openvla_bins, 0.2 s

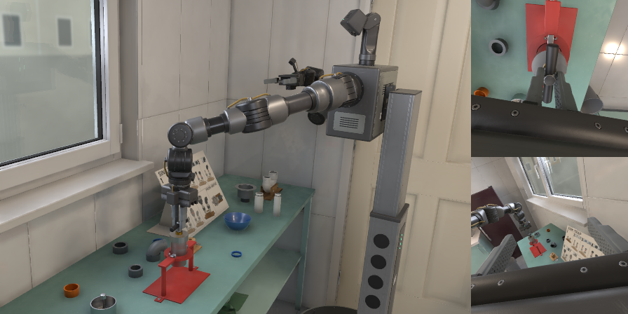R 180 -337 1993, -77 19 -61, -64 -13 76, 110. L -178 210 1407, -5 97 25, 85 17 -50, 17. Camera 779, 5 -97 -25

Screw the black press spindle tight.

128 128 128 128 128 128 255 128 128 128 127 149 133 0
